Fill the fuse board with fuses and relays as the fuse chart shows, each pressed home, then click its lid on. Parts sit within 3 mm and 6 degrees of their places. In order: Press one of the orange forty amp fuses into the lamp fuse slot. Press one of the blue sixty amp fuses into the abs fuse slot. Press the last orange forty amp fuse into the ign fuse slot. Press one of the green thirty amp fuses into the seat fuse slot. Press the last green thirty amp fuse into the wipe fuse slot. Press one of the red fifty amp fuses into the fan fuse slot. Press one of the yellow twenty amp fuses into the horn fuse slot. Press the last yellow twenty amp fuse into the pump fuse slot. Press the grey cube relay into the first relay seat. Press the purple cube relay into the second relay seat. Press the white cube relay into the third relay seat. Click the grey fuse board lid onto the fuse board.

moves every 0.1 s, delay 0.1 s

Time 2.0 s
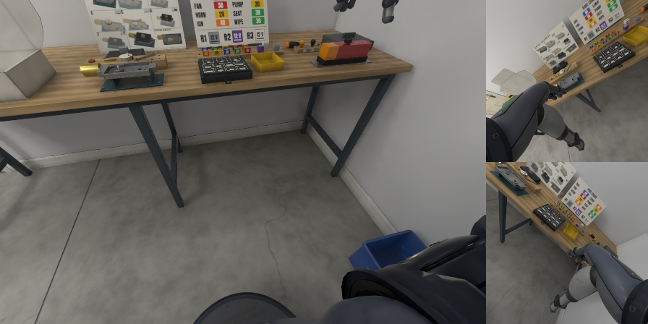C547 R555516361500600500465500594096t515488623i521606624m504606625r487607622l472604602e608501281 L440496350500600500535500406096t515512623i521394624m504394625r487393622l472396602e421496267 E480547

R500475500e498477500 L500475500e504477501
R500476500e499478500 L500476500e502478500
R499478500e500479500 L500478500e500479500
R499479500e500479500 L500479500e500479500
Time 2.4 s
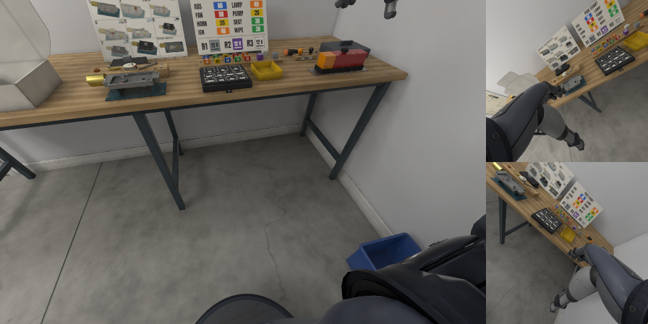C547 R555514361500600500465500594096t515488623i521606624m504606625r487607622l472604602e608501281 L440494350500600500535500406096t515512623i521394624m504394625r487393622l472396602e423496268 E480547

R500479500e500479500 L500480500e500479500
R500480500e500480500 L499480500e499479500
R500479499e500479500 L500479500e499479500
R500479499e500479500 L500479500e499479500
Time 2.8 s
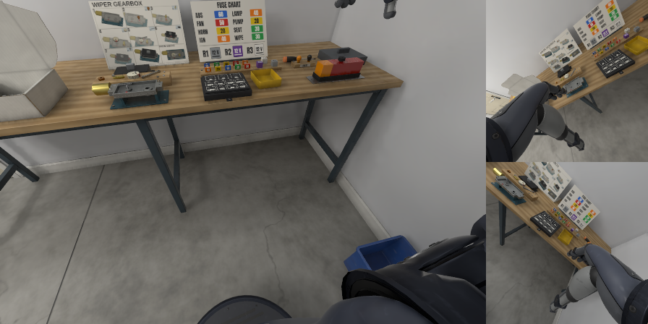C547 R555515361500600500465500594096t515488623i521606624m504606625r487607622l472604602e608501281 L440495350500600500535500406096t515512623i521394624m504394625r487393622l472396602e423495268 E480547

R500478500e500479500 L500479500e500479500
R500479500e500479500 L500479500e500479500
R500479500e500479500 L500478500e500479500
R500479500e500479500 L500478499e500479500
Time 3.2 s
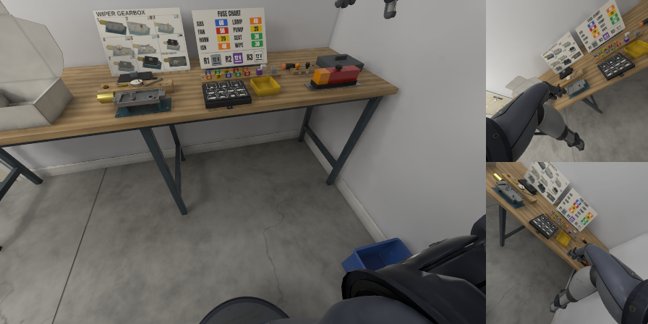C547 R555515361500600500465500594096t515488623i521606624m504606625r487607622l472604602e608501281 L440495350500600500535500406096t515512623i521394624m504394625r487393622l472396602e423496268 E480547

R500479500e500479500 L500480499e499479500
R500480500e500479500 L500480500e498479500
R500480500e501479500 L500480500e498479500
R500482499e502480500 L500482500e496480499
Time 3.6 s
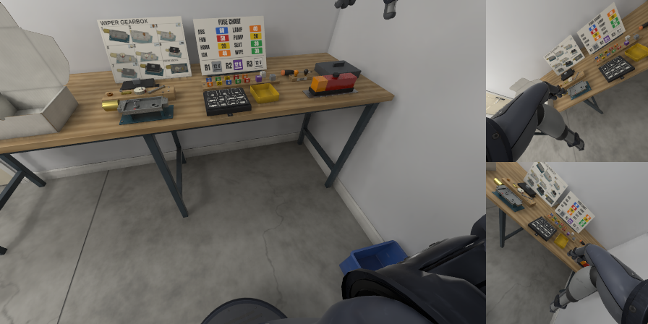C547 R555515361500600500465500594096t515488623i521606624m504606625r487607622l472604602e608501281 L440495350500600500535500406096t515512623i521394624m504394625r487393622l472396602e423496268 E480547

R500486499e502484500 L500487500e494483499
R500492500e501490500 L499493500e496490499
L499497500
hold
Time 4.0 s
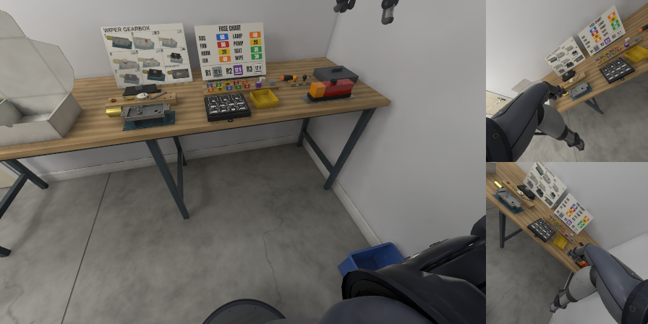C547 R555516361500600500465500594096t515488623i521606624m504606625r487607622l472604602e609500281 L440497350500600500535500406096t515512623i521394624m504394625r487393622l472396602e421495268 E480547

hold
hold
hold
hold
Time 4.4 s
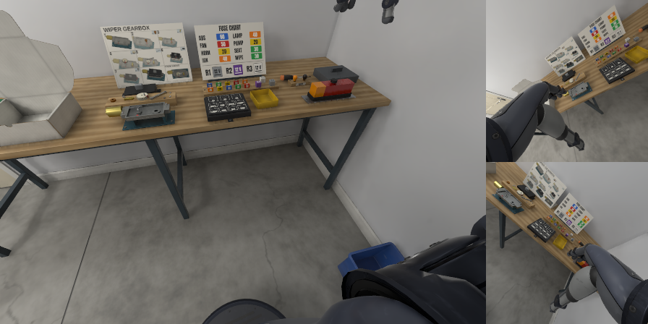C547 R555516361500600500465500594096t515488623i521606624m504606625r487607622l472604602e608500280 L440496350500600500535500406096t515512623i521394624m504394625r487393622l472396602e421495267 E480547

R502500500500501501500
R506502499499502502500
R511503499499504504500
R516504499499506506500
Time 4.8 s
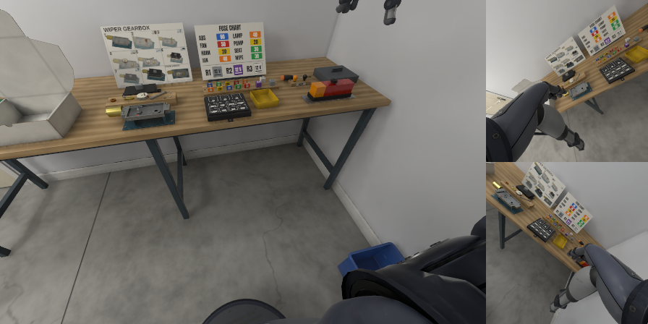C547 R557517361498600499467500595096t515488623i521606624m504606625r487607622l472604602e610501280 L440496350500600500535500406096t515512623i521394624m504394625r487393622l472396602e421495267 E480547

R520506498498508508500
R522510498497509510500e516517492
R523513498497510512500e518520491
R523516498496510513500e519525493
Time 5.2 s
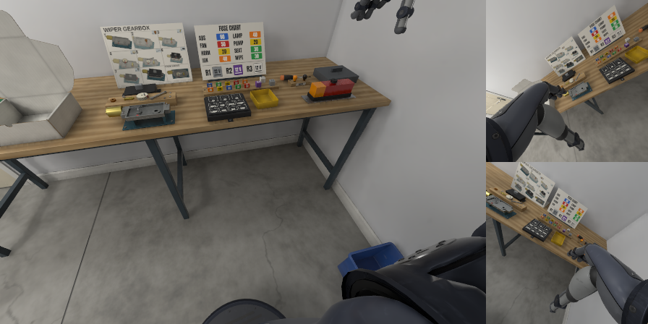C547 R565520360484599497479499598096t515488623i521606624m504606625r487607622l472604602e615507278 L440496350500600500535500406096t515512623i521394624m504394625r487393622l472396602e421495267 E480547

R522520499495511514500e519530495
R520525500493511516500e518534497
R515530502492510517500e517539500 L500500500
R509535504491509517500e514542506
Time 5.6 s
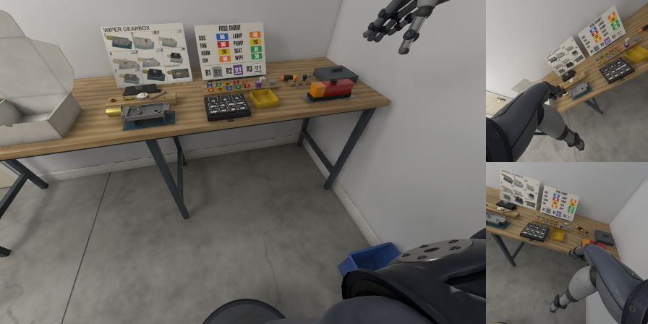C547 R573530360462592493495505600096t515488623i521606624m504606625r487607622l472604602e624520275 L440496350500600500535500406096t515512623i521394624m504394625r487393622l472396602e421495267 E480547

R501539506490508517500
R491542507488506517500
R479544509487504515500e500547523
R466545511486501513500e493547528
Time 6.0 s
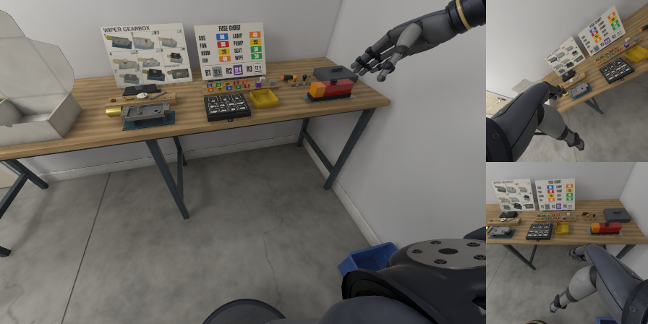C547 R571546363438577485502521598096t515488623i521606624m504606625r487607622l472604602e628540280 L440496350500600500535500406096t515512623i521394624m504394625r487393622l472396602e421495267 E480547

R453544511486499512500e487545535
R441539509486497509500e479539540
R429531504488494506500e471532545
R420524499489492503500e464524548
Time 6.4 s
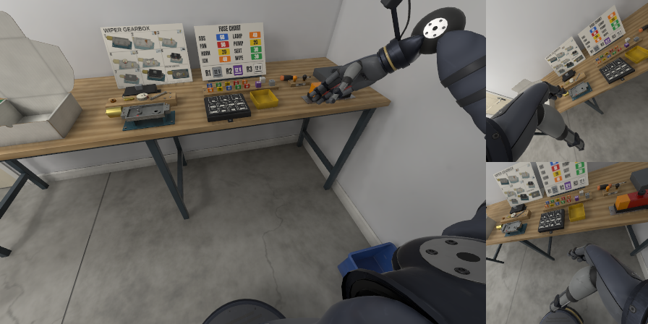C547 R549563366428562468495540591096t515488623i521606624m504606625r487607622l472604602e623559294 L440497350500600500535500406096t515512623i521394624m504394625r487393622l472396602e420495267 E480547

R414518493491490499500e458516548
R411511486494490496500e453506547
R412506479496490493500e450496544
R415503473499490491500e448487540
